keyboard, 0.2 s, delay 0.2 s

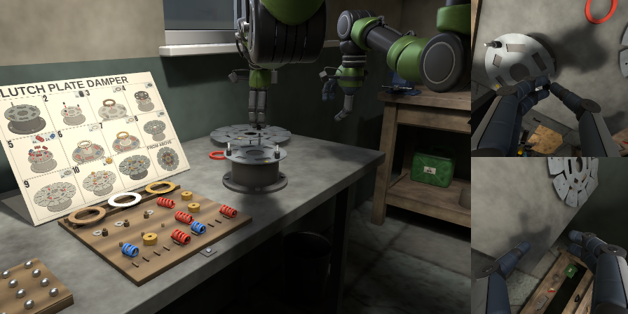R 285 199 1041, -16 79 59, -20 -61 77, 60, tips 0 -39 145, 12 38 146, -12 38 146. L 62 218 937, -2 100 -7, 29 8 95, 0, tips 0 8 145, 12 -11 147, -12 -7 146. Base. Camera 347, 0 32 95, 100 1 0

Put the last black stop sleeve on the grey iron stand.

L> x1
